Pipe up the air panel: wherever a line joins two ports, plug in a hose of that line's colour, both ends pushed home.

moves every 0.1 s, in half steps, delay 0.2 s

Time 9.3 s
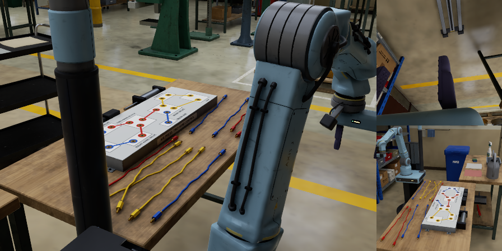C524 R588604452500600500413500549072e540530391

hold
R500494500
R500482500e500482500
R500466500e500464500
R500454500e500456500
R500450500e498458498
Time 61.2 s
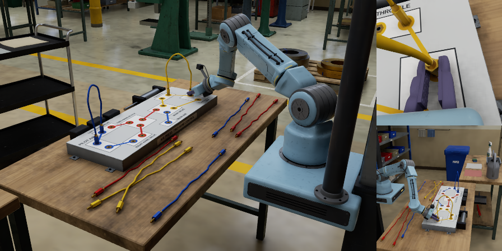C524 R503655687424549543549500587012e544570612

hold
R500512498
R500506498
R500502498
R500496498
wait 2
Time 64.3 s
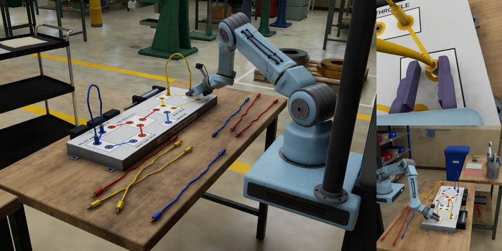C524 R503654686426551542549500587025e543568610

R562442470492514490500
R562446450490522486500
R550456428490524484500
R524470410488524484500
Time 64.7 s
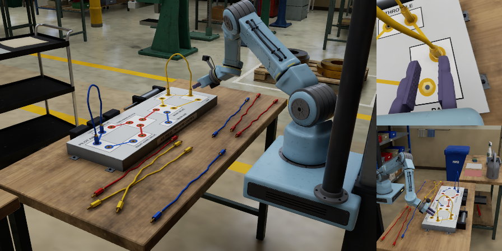C524 R513643681431556545555500583025e546557605

R494486402488524484500
R470496400488524484500
R458502400486524486500
R454504400486524486500
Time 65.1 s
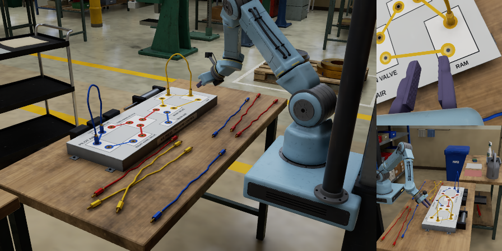C524 R516638661446567551569500572025e543541588

R452504402484524488500
R452504402484522488500
R454504400484522488500
R454504400484524490500
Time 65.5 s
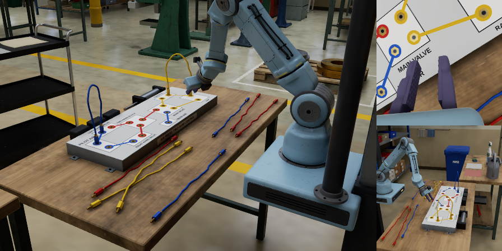C524 R504639637464579550582501557025e535534564

R454504402484524490500
R452504402484522492500
R452504398482524492500
R454504400482524492500
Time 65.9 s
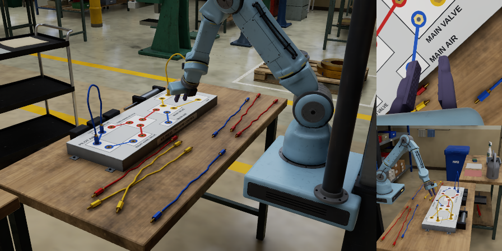C524 R495639618477586546590500544025e534532554

R454504400482524494500
R454504400480522494500
R452504398480522494500e484510474
R454504402480524496500
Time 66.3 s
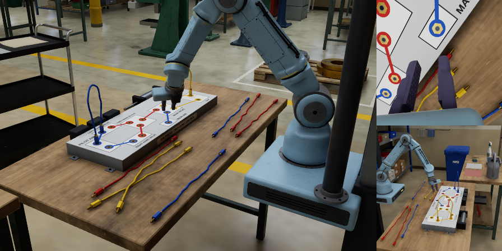C524 R484640593490593535597500525025e532531547

R452504398480524498500
R452504402480522498500
R452504402482522498500
R452504398482524500500
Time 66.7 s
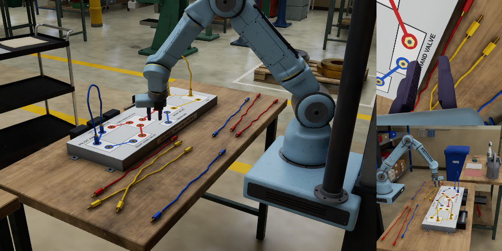C524 R473640571498597522600501508025e528534541

R454504398480524500500
R454504402480522502500e476522474
R452506402480522502500e476524470
R452504400480524504500
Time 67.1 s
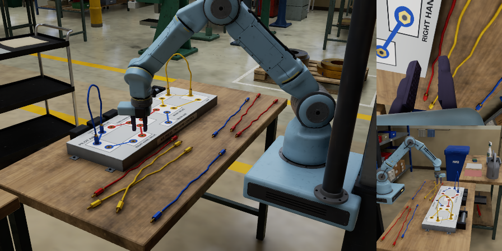C524 R464641551501600510600500492025e524537537

R452504402482524504500
R452506402482522504500
R452512400482522506500
R456522406482524508500
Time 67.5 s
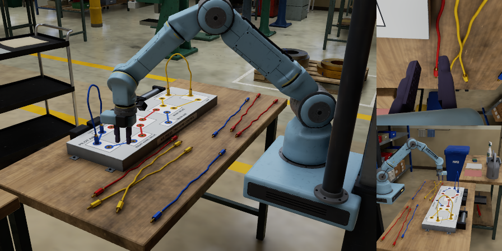C524 R453642529499600496597500474025e519543531

R458536412482522508500
R464546428482522508500
R472548446482524508500
R484536470486520508500
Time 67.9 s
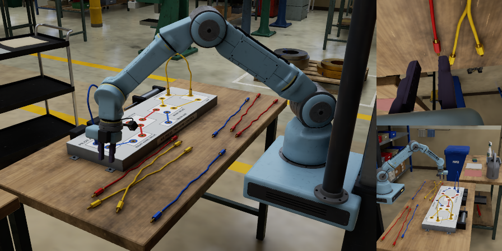C524 R443648509492598483591500458025e514550525

R494518490
hold
R500500500
hold
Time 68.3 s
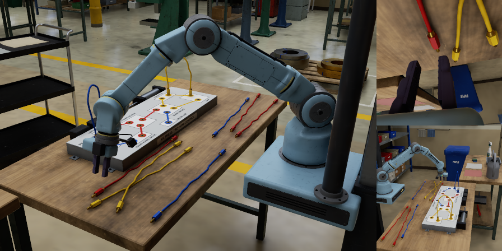C524 R440654503486596476585500448025e510556524

R500512498494500504500
R500532494482498512500
R498542492472498516500e482524572
R496540492470498516500
R496530492476500514500
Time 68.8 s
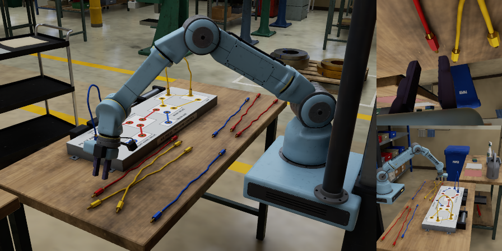C524 R440659502480593468586501449025e508558533

R498524496484500510500
R498520496492500504500
R498516494
R498514496
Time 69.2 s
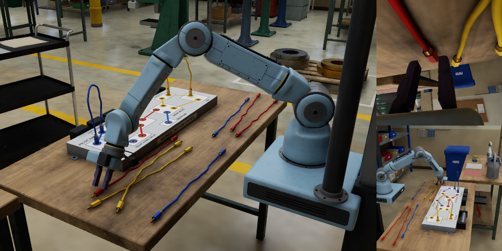C524 R439665501473585455586500450025e506564544

R498510498
R498508498
hold
hold
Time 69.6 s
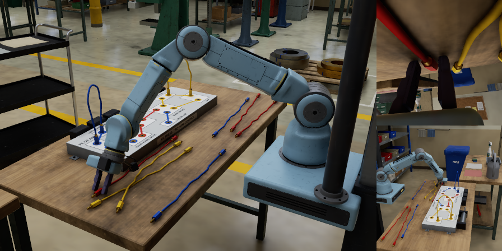C524 R439668500473584454586500450025e504567545

R500502500500500500474
hold
hold
hold
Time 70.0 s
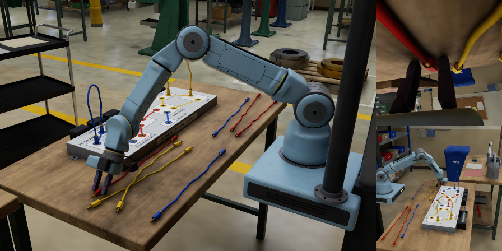C524 R439668500473584454586500450022e504567545

hold
hold
hold
hold
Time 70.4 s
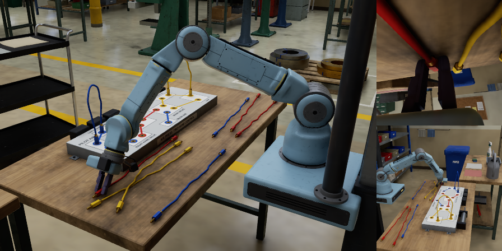C524 R439668500473584454586500450014e504567545

R500484500504496498500
R500464502510490496500
R500452510518484492500
R500452526524478488500
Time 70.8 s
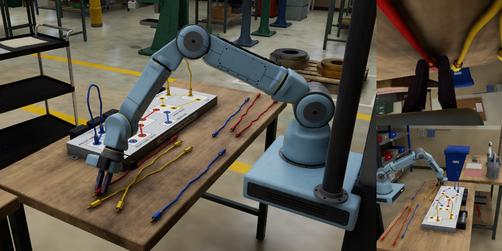C524 R439665500475586455587500451014e505566544

R498454542526476488500
R498456554526476490500
R498462562528476490500
R498468564528476492500
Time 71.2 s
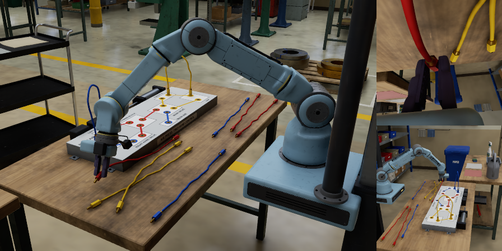C524 R439655507488594468594501466014e508559535

R496470566528476494500
R496470566528476496500
R498472566530476496500
R498474568530476496500
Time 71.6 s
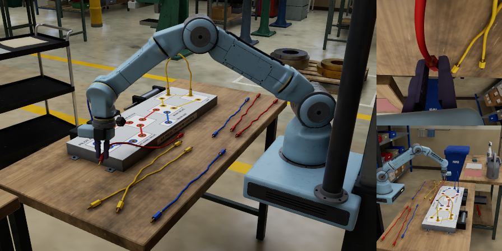C524 R438648521497599487599501484014e509557532

R496476568530476498500
R496476568530476500500
R496478568528476502500
R494482570528474504500
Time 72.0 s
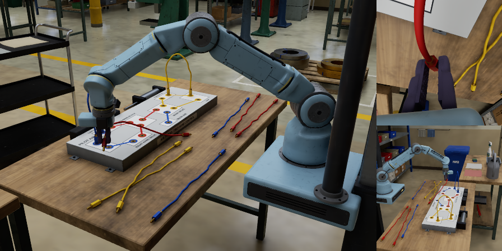C524 R438642536500600509600500502014e510555531

R494486574530474504500
R496488572530476506500
R496492570528478508500e508490490
R496494572526478508500e506492490
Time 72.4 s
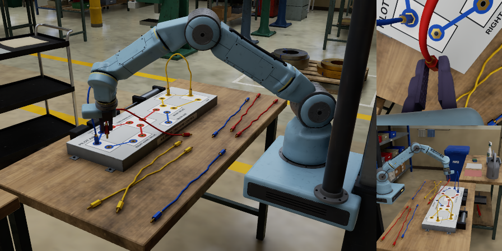C524 R437638552493595530598500521014e511553531

R496496572528476510500e506492494
R496498572528476510500e504494496
R494500572526476512500e502498494
R492502572526476514500
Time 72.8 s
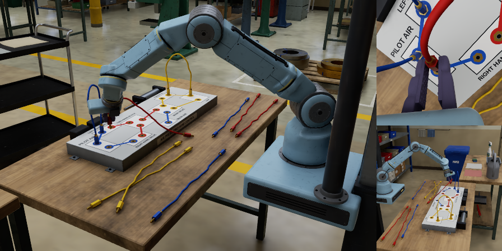C524 R436637568480586547592501538014e513551529

R492504572526476514500
R490506568524476514500
R488510558522478516500
R488514544520480516500
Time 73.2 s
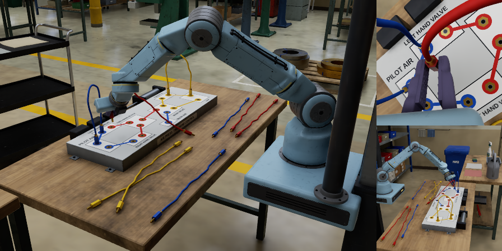C524 R434638584463573557584500554014e512552527

R488518534518480514500
R486518528518480514500
R484516520518480514500
R482518514512488510500
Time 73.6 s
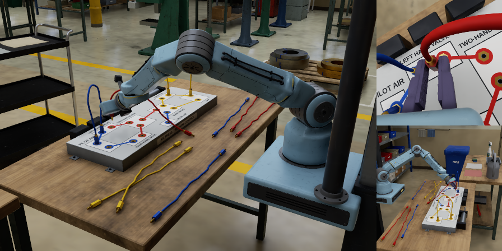C524 R432641594447560560575501566014e506565515

R484520514
R492514510
hold
R502500500
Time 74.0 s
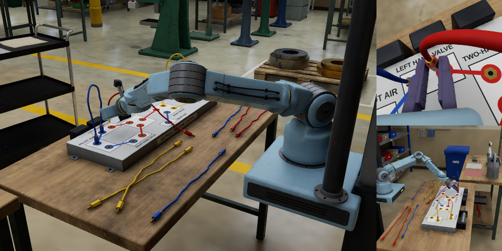C524 R428645598439553560570500571014e501584506

hold
hold
hold
hold
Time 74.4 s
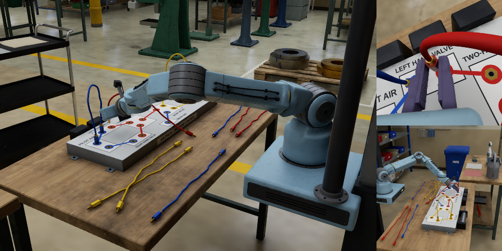C524 R429645598439553560570500571014e501584506

hold
hold
R504510504
R508520506
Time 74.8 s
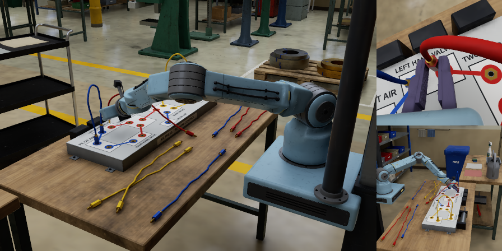C524 R429645598440553560570500571014e501584506

R506520504
R502516500
R500516500
R500516500
